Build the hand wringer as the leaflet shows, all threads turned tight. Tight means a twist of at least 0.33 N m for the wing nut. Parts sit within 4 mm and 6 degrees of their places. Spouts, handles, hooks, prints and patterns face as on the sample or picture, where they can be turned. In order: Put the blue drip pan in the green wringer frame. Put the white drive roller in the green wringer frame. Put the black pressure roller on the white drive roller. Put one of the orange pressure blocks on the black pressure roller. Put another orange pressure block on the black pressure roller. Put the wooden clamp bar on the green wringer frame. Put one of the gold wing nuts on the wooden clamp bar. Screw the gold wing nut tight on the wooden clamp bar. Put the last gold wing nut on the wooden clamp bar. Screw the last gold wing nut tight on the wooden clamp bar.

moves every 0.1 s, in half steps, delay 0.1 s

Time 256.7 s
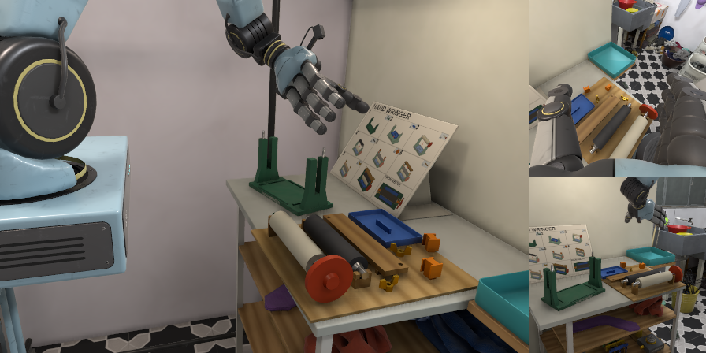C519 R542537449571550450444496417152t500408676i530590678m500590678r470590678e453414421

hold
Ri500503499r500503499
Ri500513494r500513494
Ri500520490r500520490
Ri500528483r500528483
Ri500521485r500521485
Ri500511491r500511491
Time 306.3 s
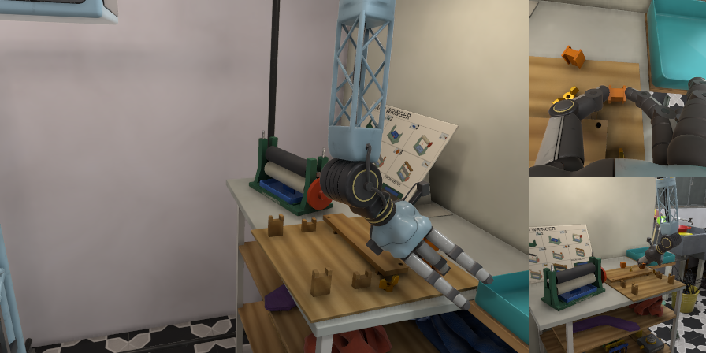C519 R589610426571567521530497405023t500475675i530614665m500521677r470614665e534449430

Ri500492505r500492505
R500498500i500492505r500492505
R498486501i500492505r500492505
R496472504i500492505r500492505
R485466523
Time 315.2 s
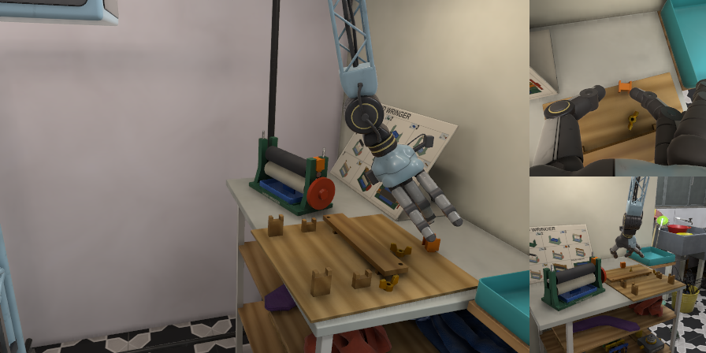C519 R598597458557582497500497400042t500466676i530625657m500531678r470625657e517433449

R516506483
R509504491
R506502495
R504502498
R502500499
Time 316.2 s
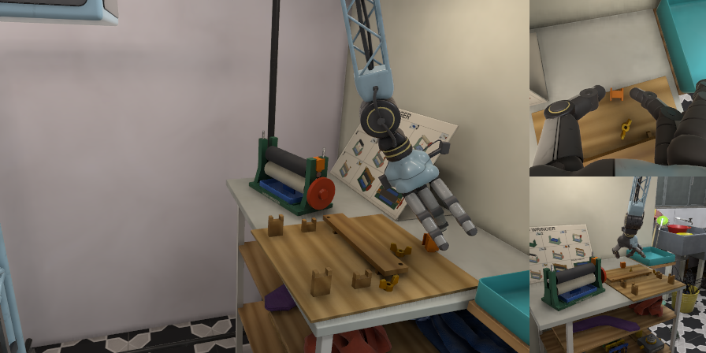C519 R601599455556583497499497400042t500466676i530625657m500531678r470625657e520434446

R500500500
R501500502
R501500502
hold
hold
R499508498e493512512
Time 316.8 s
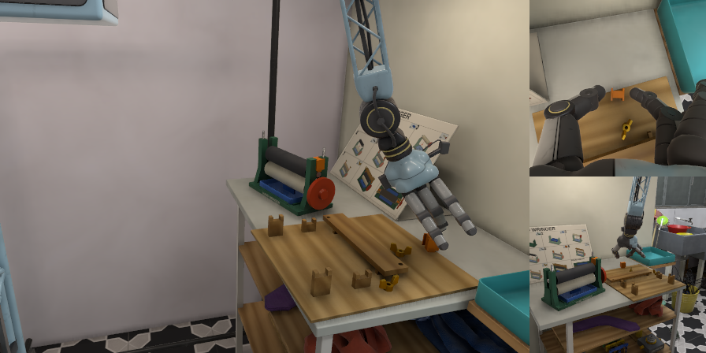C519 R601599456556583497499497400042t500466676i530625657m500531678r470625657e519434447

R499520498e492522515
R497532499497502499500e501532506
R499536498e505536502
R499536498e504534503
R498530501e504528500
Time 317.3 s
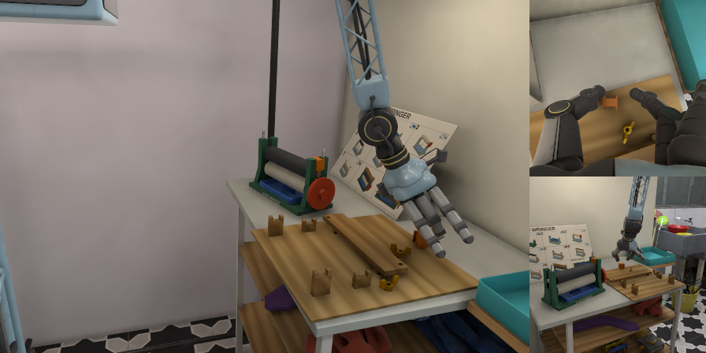C519 R601605455556583496498496400042t500466676i530625657m500531678r470625657e519442449

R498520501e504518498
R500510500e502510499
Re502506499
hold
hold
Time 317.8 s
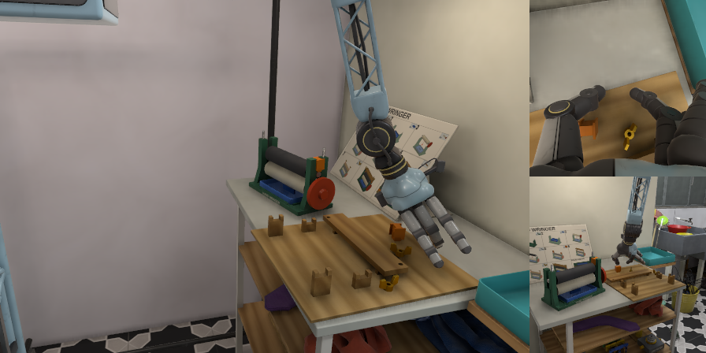C519 R601609456556583496498496400042t500466676i530625657m500531678r470625657e520445449

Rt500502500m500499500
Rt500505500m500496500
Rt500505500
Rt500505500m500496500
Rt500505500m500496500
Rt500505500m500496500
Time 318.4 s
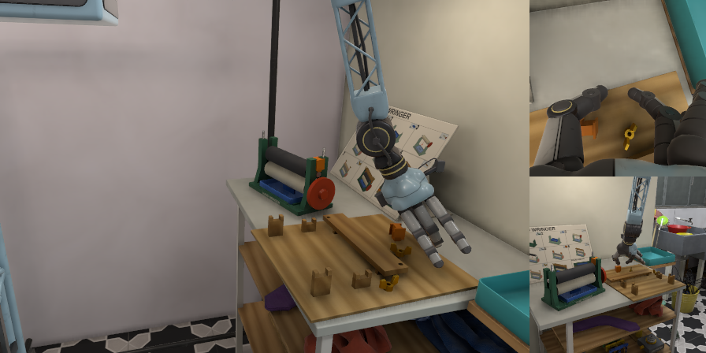C519 R601609456556583496498496400032t500472676i530625657m500527678r470625657e520445449

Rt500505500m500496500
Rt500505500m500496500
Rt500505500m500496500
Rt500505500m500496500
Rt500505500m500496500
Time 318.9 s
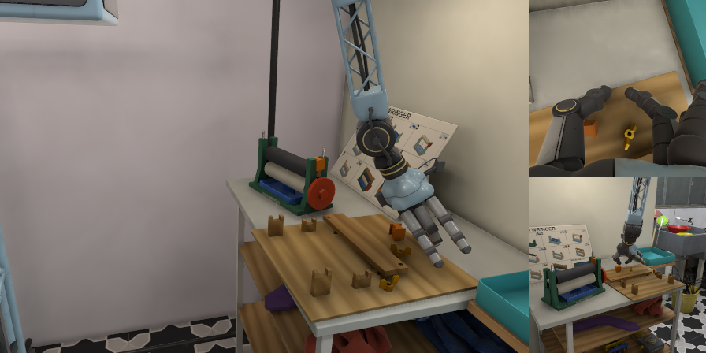C519 R601609456556583496498496400020t500479676i530625657m500521678r470625657e520445449

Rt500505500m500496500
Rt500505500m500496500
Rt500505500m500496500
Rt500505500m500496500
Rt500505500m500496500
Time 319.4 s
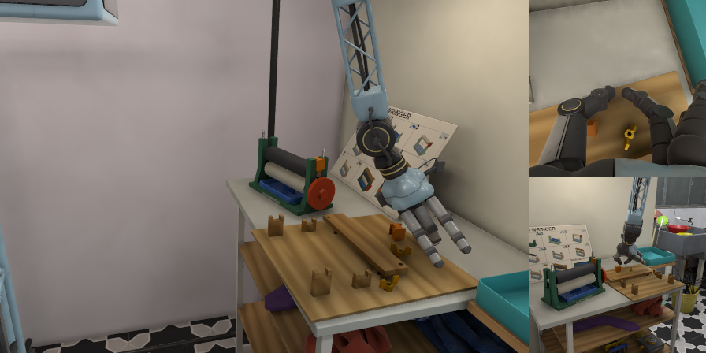C519 R601609456556583496498496400007t500486676i530625657m500515678r470625657e520445449

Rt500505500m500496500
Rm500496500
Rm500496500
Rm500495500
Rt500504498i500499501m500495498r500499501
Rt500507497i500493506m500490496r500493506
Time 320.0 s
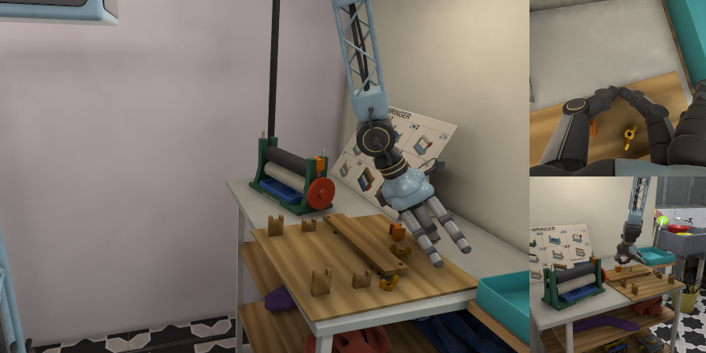C519 R601609456556583496498496400000t500490676i530625657m500510679r470625657e520445449

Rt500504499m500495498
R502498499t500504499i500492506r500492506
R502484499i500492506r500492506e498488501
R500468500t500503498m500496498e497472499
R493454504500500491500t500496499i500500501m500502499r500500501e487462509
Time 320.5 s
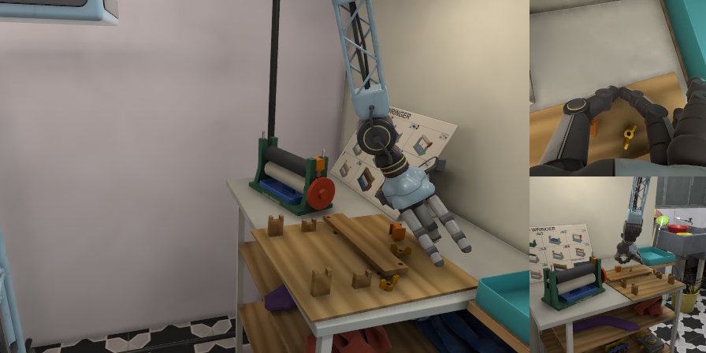C519 R601606456556583496498496400000t500491676i530613666m500510678r470613666e519442449

R487448509497498479500t500484500i500507495m500514500r500507494e475466521
R469454522494498470500t500478500i500511491m500521500r500511491e458482541
R456460533493498468500t500479500m500519500e444494554
R446472540496496487500m500511500e451484544
R449480541500494509500m500504500e471464519
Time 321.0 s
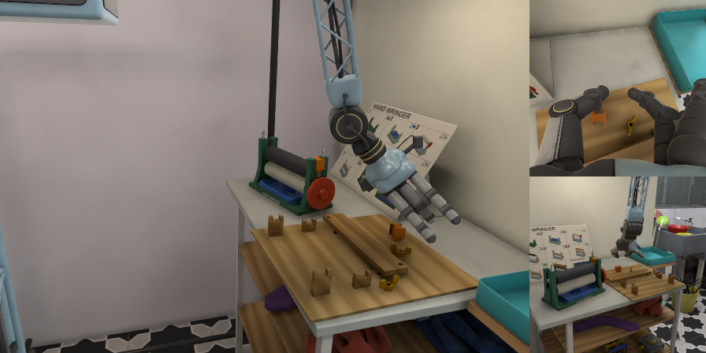C519 R593595462570571495500493400039t500469676i530624658m500531678r470624658e510436457

R458494536504496522500
R467508528503496525500t500499500
R478518518503498521500
R489518510503498514500
R496516502
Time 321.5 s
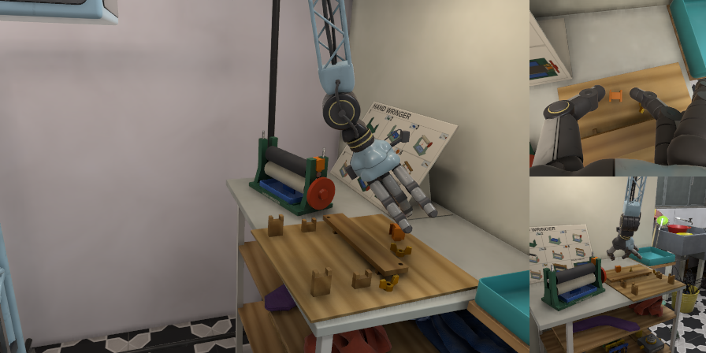C519 R585597468558582499503496400042t500466676i530624657m500531678r470624657e510431456

R500510500502498504500
R500506500501500502500
hold
hold
hold
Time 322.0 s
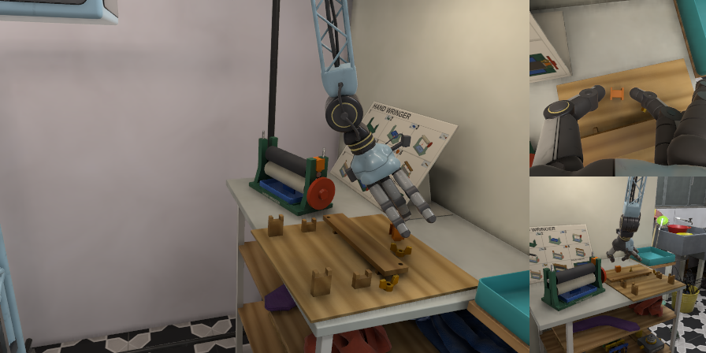C519 R585599468556583499504497400042t500466676i530624657m500531678r470624657e511432456

R501510497
R501520497
R501532497
R501538497
R502536499500498500500
R500530500
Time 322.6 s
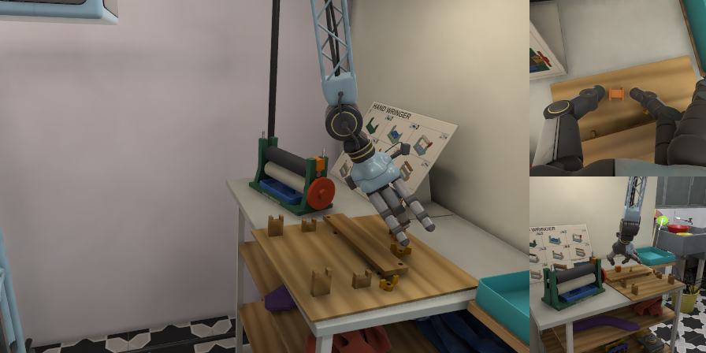C519 R585605468556583499503496400042t500466676i530624657m500531678r470624657e513439455

R500520500
R498510501
hold
R500500500
Rt500502500m500498500
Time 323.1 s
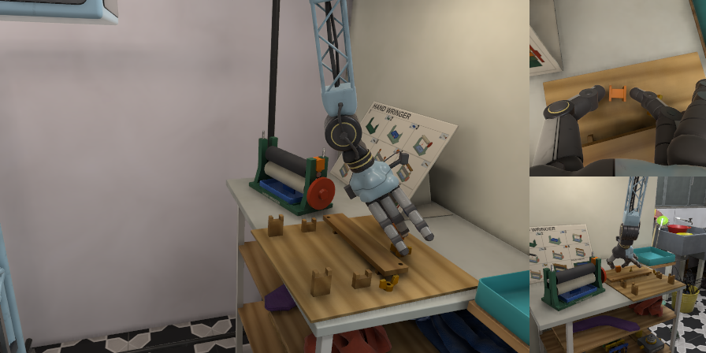C519 R585609468556583500504496400042t500466676i530624657m500531678r470624657e513442455

Rt500505500m500495500
R499500498
Rt500505500m500495500
Rt500505500m500495500
Rt500505500m500495500
Rt500505500m500495500
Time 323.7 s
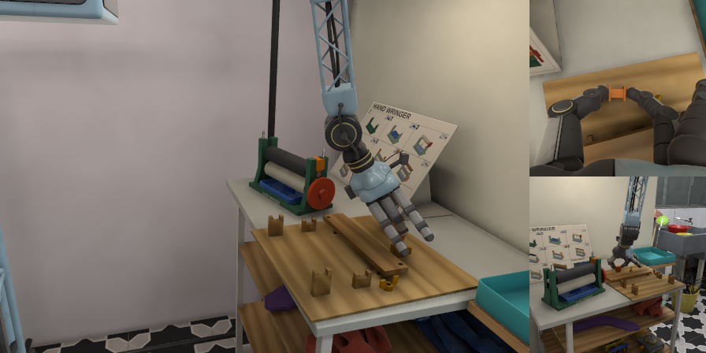C519 R585609468556583500504496400028t500473676i530624657m500524678r470624657e514442455

Rt500504499m500492498
Rt500516494i500494505m500475489r500495504
Rt500527488i500493506m500459478r500493506
Rt500530486i500492506m500456475r500492506
Rt500531486i500492506m500455475r500492506
Rt500530486i500492506r500492506
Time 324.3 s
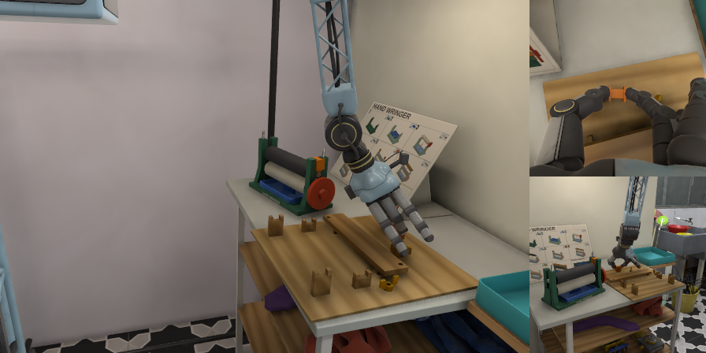C519 R585609468556583500504496400023t500476675i530617663m500522677r470617663e514442455

Ri500492505r500492505
Ri500492505r500492505
R500496500i500492505r500492505
R498484501i500492505r500492505
R497468504i500492505r500492505
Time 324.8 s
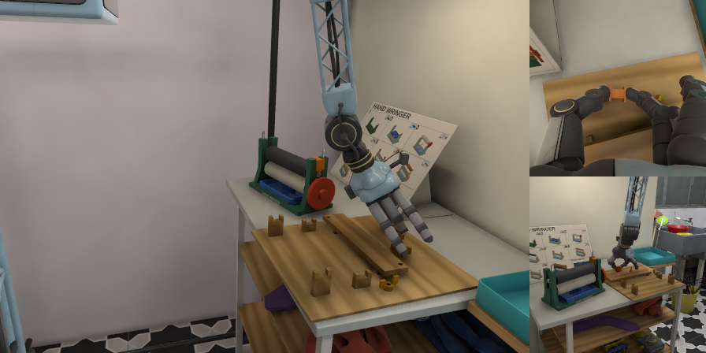C519 R585609468556583500504496400023t500476675i530605671m500522677r470605671e513441455

R489452514i500493503r500493504e476456514
R478440527500498500500e461444524
R463426543500494500500
R457414553498492501500i500498501r500499500
R451412560498490501500
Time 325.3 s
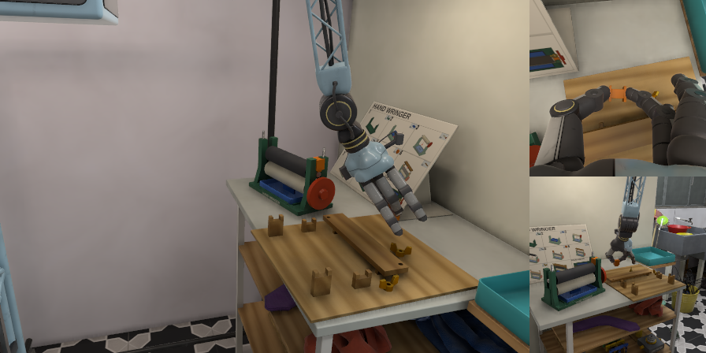C519 R579594475556583502507497400023t500476675i530596675m500522677r470597676e504425459

R446414562500488500500
R447418564500488500500r500498501
R447420564500488500500
R442426569498488501500
R438432573500488500500e406452531
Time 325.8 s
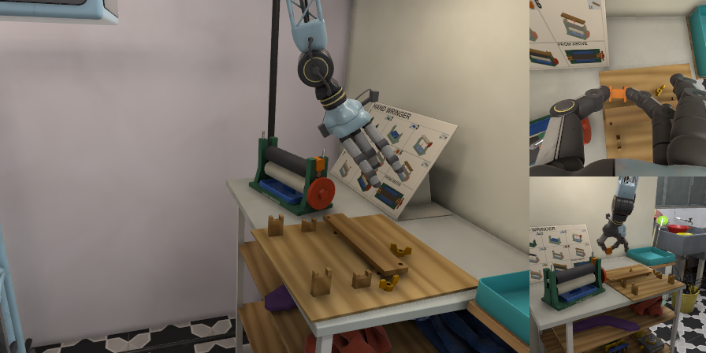C519 R566572491556583507518497402023t500476675i530595676m500522677r470595676e486407465

R436442578500486500500e401462534
R434450579500486500500e399474534
R432462583500488500500e394488539
R427472587500488500500e392500540
R426484590499488498500e422504527
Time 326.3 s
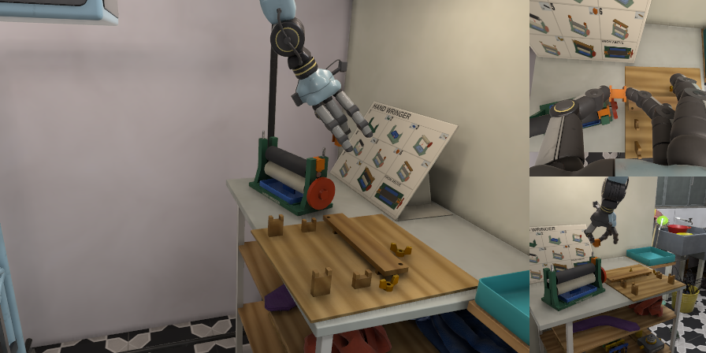C519 R549559512554583514529497404023t500476675i530595676m500522677r470594677e460401474

R426492590499488498500e465500511
R429500586500488500500e488502504
R430504588500486500500e487506506
R424508591500486500500e489514510
R423510592500486500500e488520512
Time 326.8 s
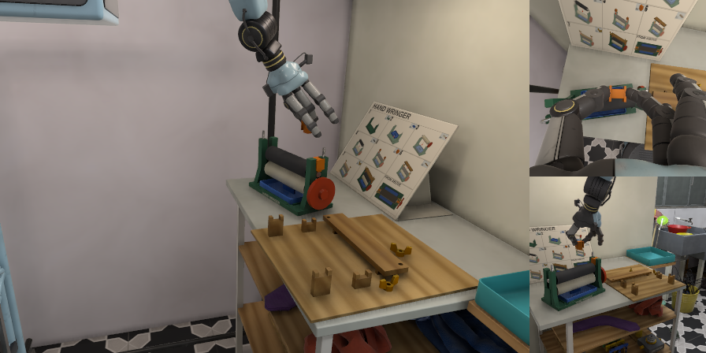C519 R530558535553583519540496408023t500476675i530595676m500522677r470594677e454403476

R427514587501486502500e489526514
R431516586503488501500
R436514578503490501500
R443514566500492500500
R462510545
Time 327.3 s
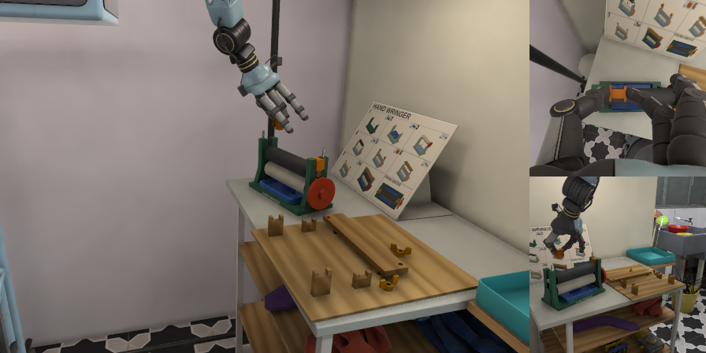C519 R511562557550583524549496413023t500476675i530595676m500522677r470594677e453410480

R478506529
R487504515503498501500
R493500508
R497500504
hold
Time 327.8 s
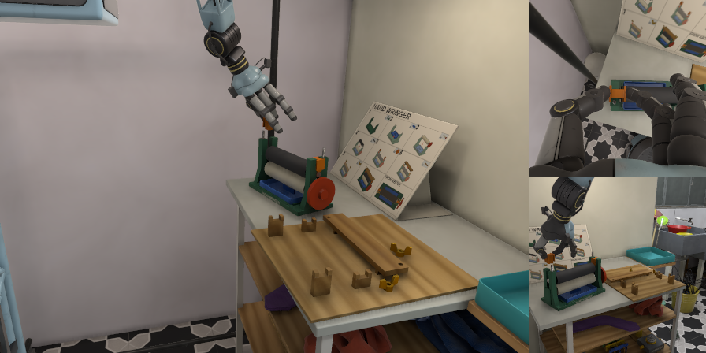C519 R506564563550583526550497414023t500476675i530595676m500522677r470594677e452412481

R500500500
hold
hold
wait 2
R502498499
hold
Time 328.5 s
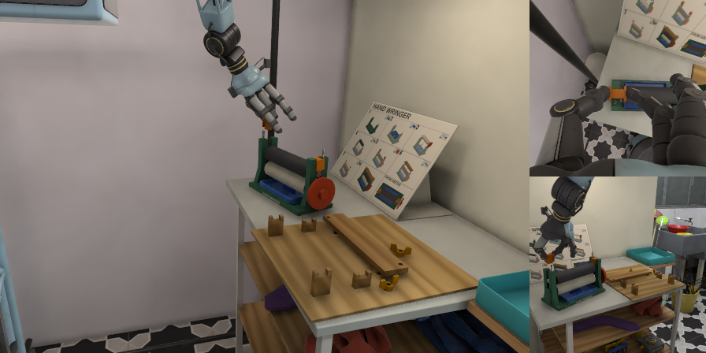C519 R506564564550583526550497414023t500476675i530595676m500522677r470594677e452412481

hold
hold
R502510499
R504522503501500497500
R504532503
R499534503e485530514
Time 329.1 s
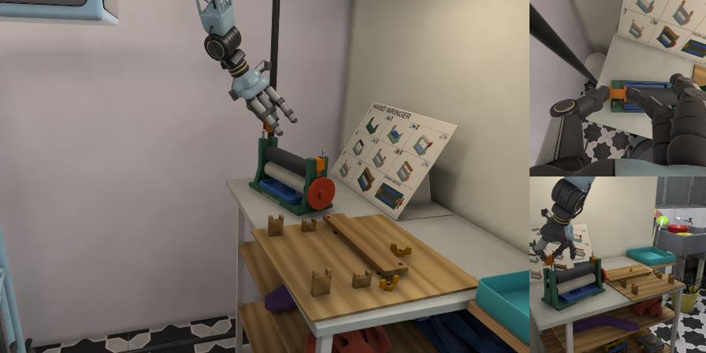C519 R507567564551582526550496414023t500476675i530595676m500522677r470594677e451416482

R500528500
R502522499
R501520497
R500520500
R500526500
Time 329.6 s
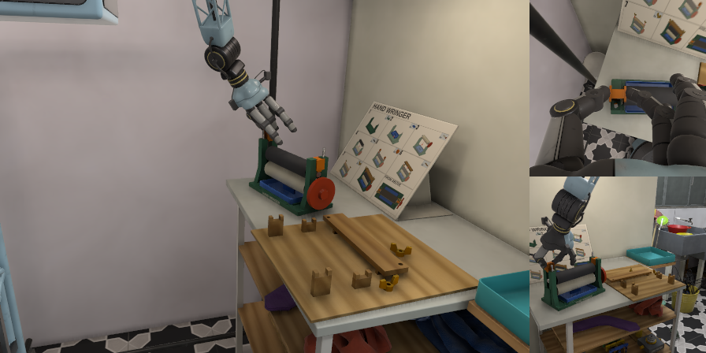C519 R507574564551582526550497414023t500476675i530595676m500522677r470594677e450421484

R502532499
R502530499
R501522497
R501514497
R502508499
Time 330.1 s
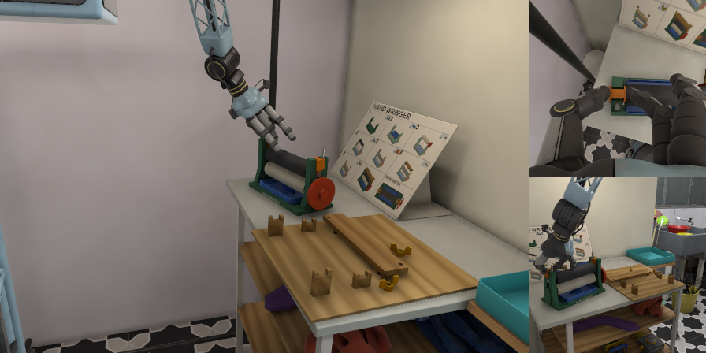C519 R507580564551582526550497414022t500476675i530595676m500522677r470594677e450427486

R502502499
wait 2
Rt500516494m500476490
Rt500499500m500499500
Rm500500501
Rm500501500
Rt500500499
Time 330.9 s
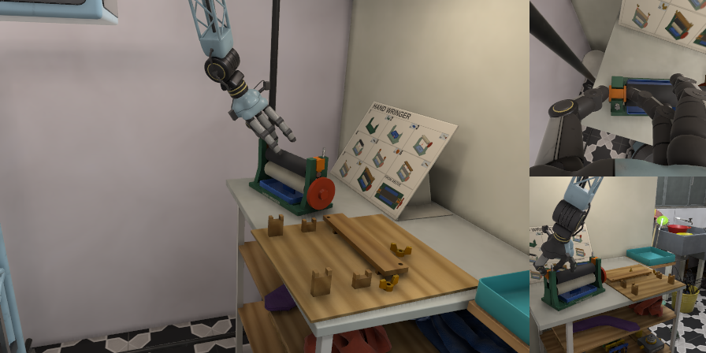C519 R507581564551582526550497414027t500473675i530595676m500524678r470594677e450427486

hold
Rt500496500i500502499m500504500r500502499
Rt500494501i500515492m500507500r500516491
Rt500493501i500517491r500520488
Rt500496501i500516490m500503500r500520487
R500490500t500499500i500516489r500515489
R500478500i500513490r500510492
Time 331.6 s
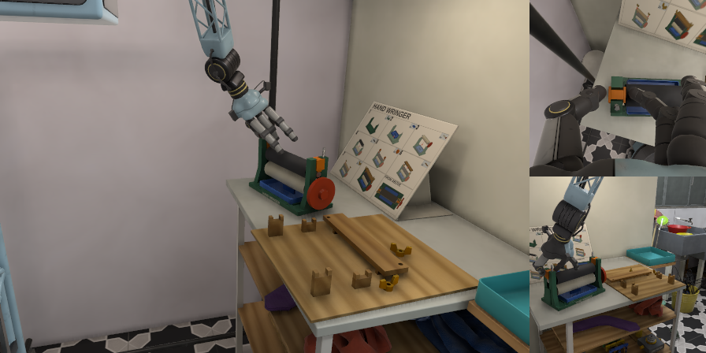C519 R507581564551582526550496414040t500467676i530612667m500530678r470615665e450427486

R499458498499500498500t500496500m500504500r500507494e494466492
R502442495498498496500t500492500i500503497m500508500
R506434481496494493500t500489500i500504496m500511500
R520440459495492489500t500488500m500512500
R532454438490486485500r500501500
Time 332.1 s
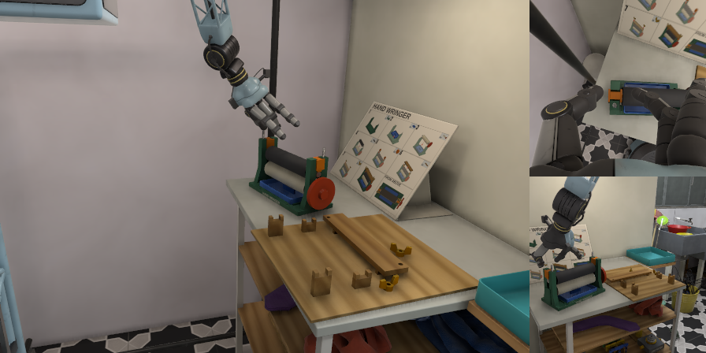C519 R508568562553581526552493415056t500460676i530621660m500539678r470624657e446415483

R538466423485482478500i500505496e450464494
R543476412480478477500e452476497
R543484407478476478500i500503497e467480496
R549488405475476481500e492480493
R551492404475476486500e513480489
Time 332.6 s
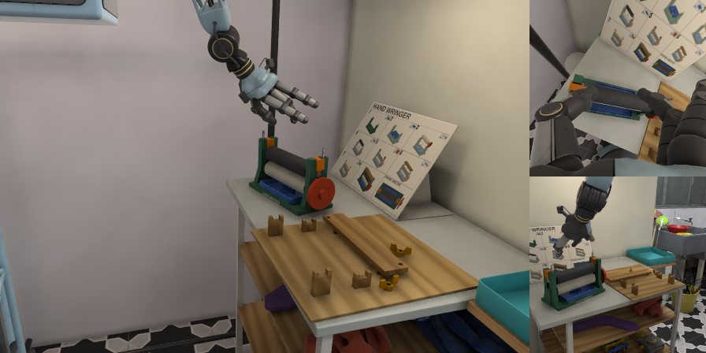C519 R519561541562574526564471429069t500453676i530625657m500545678r470625657e438407481

R549496405473476491500e529476486
R549500405472476494500e543476483
R548500407472474498500e553476481
R550506406472474503500e565478477
R548514407471474505500e575480472
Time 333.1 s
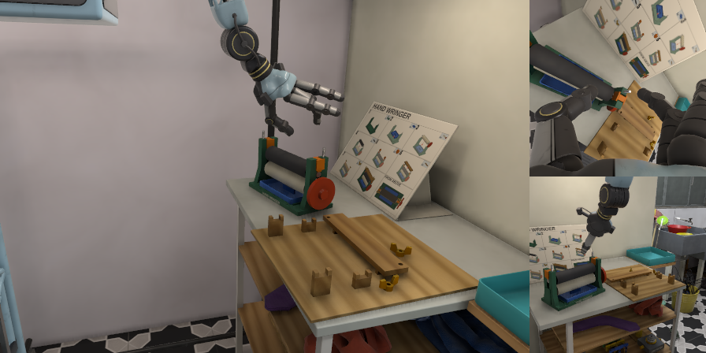C519 R531560517561576522576453455069t500453676i530625656m500545678r470625657e451401476

R549520409473474509500e586482466
R548526412475474512500e593488463
R547530414475476517500e600492459
R544538418477476520500e607500454
R543544421479476521500e612506447
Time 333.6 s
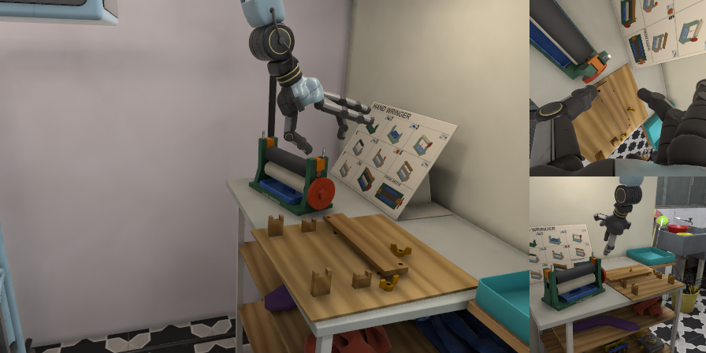C519 R543567494549586516587453485069t500453676i530625656m500545678r470625657e475399467

R541550421480476523500
R540554427481476525500
R538558432482476527500
R537562435485476528500
R537566439487478529500
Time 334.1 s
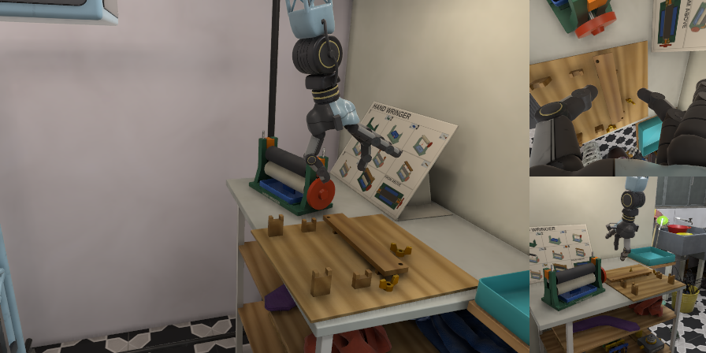C519 R553581475527596508595472513069t500453676i530625656m500545678r470625657e502407453

R536568442490480529500
R530568447490482525500
R524560454494488519500
R517546467496492511500
R513530476
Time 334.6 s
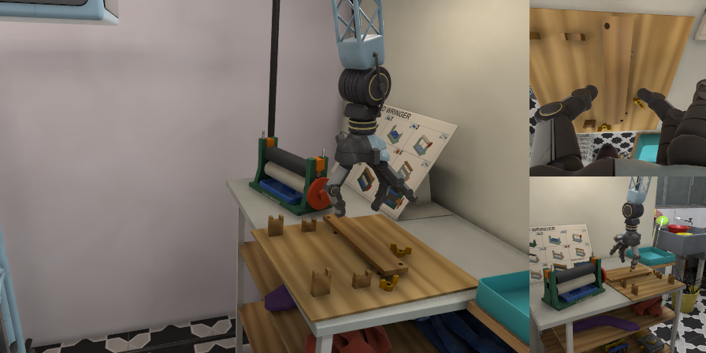C519 R560598461505600501596495529069t500453676i530625656m500545678r470625657e522421439

R507518488501498502500
R504510494501500502500
R503504496
R501502497500500500500
hold
